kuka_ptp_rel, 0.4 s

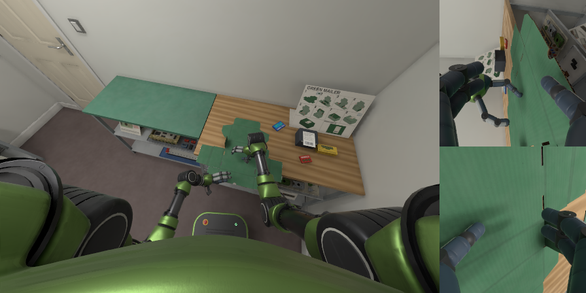R joints -9 9 84 -5 -95 -65, 530 -89 843, 16 54 -83, 23 80 56, 69, tips 0 -44 145, 12 43 147, -12 43 147. L joints -9 -19 98 39 -67 -80, 361 -18 872, 22 -96 -19, -4 18 -98, 69, tips 0 44 146, 12 -43 147, -12 -43 147. Torso joints 713. Base. Camera 94 6 1702, 50 3 -87, 7 -100 0

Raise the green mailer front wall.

R: GRIP(93.2)
L: PTP_REL {A1 -0.79, A2 3.08, A3 -8.77, A4 3.84, A5 4.81, A6 -4.64}
L: GRIP(69.7)
